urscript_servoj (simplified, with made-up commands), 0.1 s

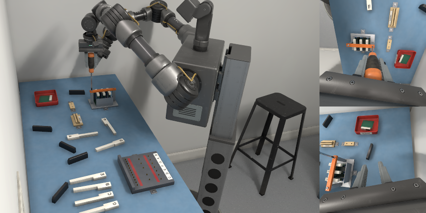R joints 109 41 -113 98 -42 9 -79, 638 -199 145, 36 46 -81, 78 -62 -1, 30. L joints 125 -15 -123 61 -69 49 102, 565 -37 228, 0 0 -100, 90 44 0, 29. Torso joints 690. Base. Camera -78 1337 892, 17 -85 -50, -96 -25 9
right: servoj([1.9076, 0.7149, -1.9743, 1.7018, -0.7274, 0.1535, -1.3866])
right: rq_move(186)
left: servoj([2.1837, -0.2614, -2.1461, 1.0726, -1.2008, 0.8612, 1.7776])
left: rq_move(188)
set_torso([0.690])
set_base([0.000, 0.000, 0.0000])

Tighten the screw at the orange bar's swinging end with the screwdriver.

right: servoj([1.9070, 0.7136, -1.9746, 1.6979, -0.7271, 0.1560, -1.3880])
left: servoj([2.2015, -0.2623, -2.1942, 1.1046, -1.1173, 0.8868, 1.5550])
left: rq_move(255)
set_base([0.000, 0.000, -0.0003])
